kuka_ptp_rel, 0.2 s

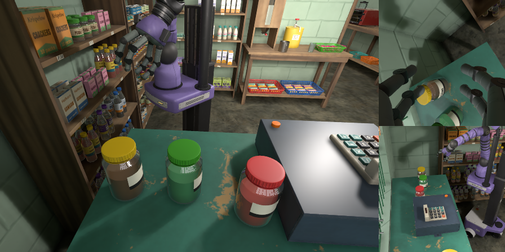R joints -78 7 -19 105 -38 60 -115, 407 324 267, 60 -11 -79, -79 -23 -56, 66, tips 18 -45 148, 18 37 148, -18 37 148, -18 -37 148. Torso joints 502. Camera 667 853 453, -55 -61 -56, -75 66 1

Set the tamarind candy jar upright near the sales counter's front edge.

PTP_REL {A1 2.32, A2 4.48, A3 -0.73, A4 -5.90, A5 6.52, A6 0.23, A7 5.83}
GRIP(108.4)
